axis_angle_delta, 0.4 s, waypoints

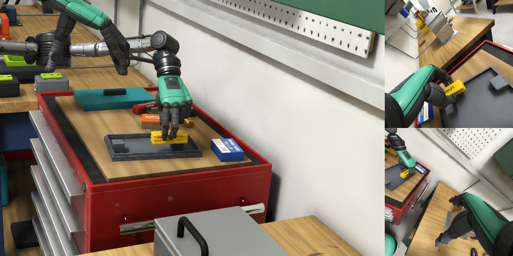R 328 -261 317, 0 0 -100, 100 0 0, 96, tips 15 -12 123, 21 106 124, 4 106 125, -13 107 122, -28 104 102. L 553 23 75, 1 -2 -100, -2 100 -2, 23, tips 15 -27 124, 24 -65 126, 7 -65 125, -11 -43 56, -22 -41 51. Base. Camera 223 -1207 570, 29 89 -35, 96 -28 8

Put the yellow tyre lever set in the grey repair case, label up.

right position: 0.0 0.0 0.0; thumb: 0.0 0.0 0.0
left position: 0.0 0.1 -2.3; rotation: -0.73 0.12 0.67 0.4; gripper: 0.8; thumb: 0.1 -1.4 -0.4; index: -0.1 0.8 -0.2; middle: 0.0 0.7 -0.3; ring: 0.0 0.0 0.0; little: 0.1 0.0 0.1
base: 0.0 0.0 0.0
